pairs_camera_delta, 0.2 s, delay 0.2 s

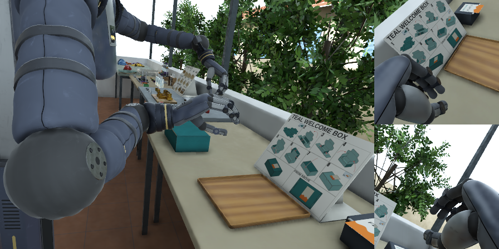R 98 -1 608, 83 51 23, 56 -81 -20, 25, tips 15 27 125, 21 67 125, 4 67 125, -13 67 122, -28 69 109. L 105 -127 986, -22 97 -4, -93 -20 31, 10, tips 15 -35 125, 21 -59 125, 4 -59 125, -12 -60 122, -27 -62 109. Base. Camera 1234, 11 -95 -28

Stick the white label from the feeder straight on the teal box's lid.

R: position x=+0 y=+0 z=-1 rotation rx=-0.1 ry=-0.1 rz=-0.1 grip=-1 thumb thumb_x=+0 thumb_y=+0 thumb_z=+0 index index_x=+0 index_y=+0 index_z=+0 middle middle_x=+0 middle_y=+1 middle_z=+0 little little_x=+0 little_y=+0 little_z=+0 | L: position x=+0 y=+0 z=+0 rotation rx=+0.1 ry=+0.0 rz=+0.0 grip=+1 thumb thumb_x=+0 thumb_y=+0 thumb_z=+0 index index_x=+1 index_y=+0 index_z=+0 middle middle_x=+0 middle_y=+0 middle_z=+0 ring ring_x=+0 ring_y=+0 ring_z=+0 little little_x=+0 little_y=+0 little_z=+0 | base forward=+0 left=+0 turn_left=+7.5
